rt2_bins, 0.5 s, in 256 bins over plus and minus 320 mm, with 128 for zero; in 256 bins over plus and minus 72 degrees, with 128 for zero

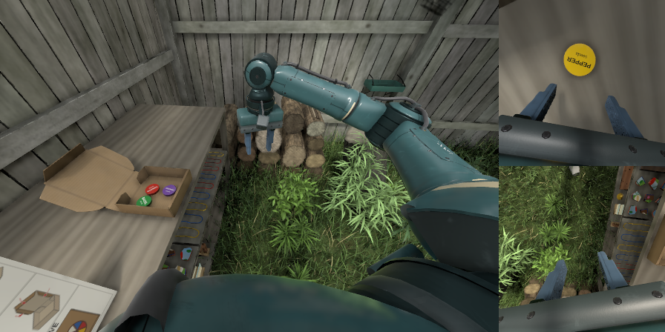R 481 -224 1082, 0 -1 -100, 16 99 -1, 50. L 115 767 873, -5 4 -100, 88 47 -2, 78. Base. Camera 105 -33 1407, 67 -29 -69, -39 -92 0

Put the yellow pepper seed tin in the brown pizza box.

0 128 128 128 128 128 128 138 127 129 128 128 129 129 75 128 128 128
